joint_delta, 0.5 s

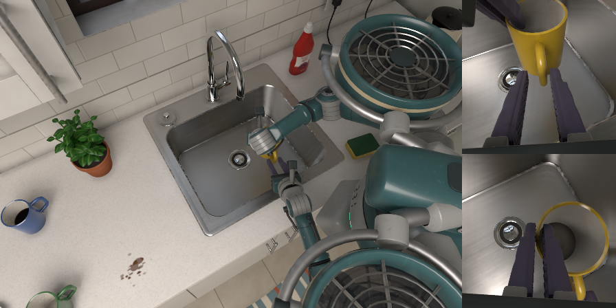R joints 59 33 -74 86 -142 109 125, 386 -278 217, 9 -56 -83, -98 -20 2, 8. L joints 20 -6 -58 83 21 -40 172, 317 -208 202, 37 -76 -53, -90 -44 0, 26. Torso joints 654. Camera 336 287 1141, 12 -46 -88, -97 -26 0

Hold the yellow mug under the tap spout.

R501499500498501501498492 L522417500323485596484500
